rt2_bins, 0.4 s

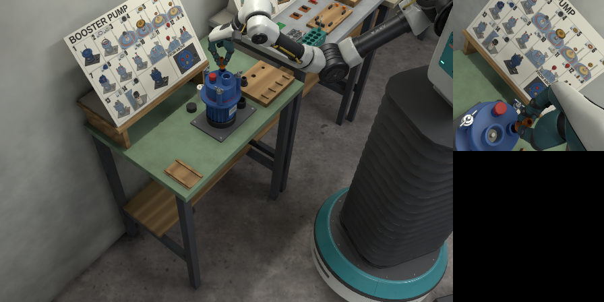R 588 -382 1017, 0 0 -100, 73 -68 0, 4, tips 15 33 124, 25 51 126, 5 55 125, -10 43 56, -22 42 51. Base. Camera 933 649 1898, -21 -60 -77, -94 33 0

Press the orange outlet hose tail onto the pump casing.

0 128 129 126 128 128 128 255 128 128 128 128 128 128 128 129 129 128 128 128 128 128 128 128 128 128
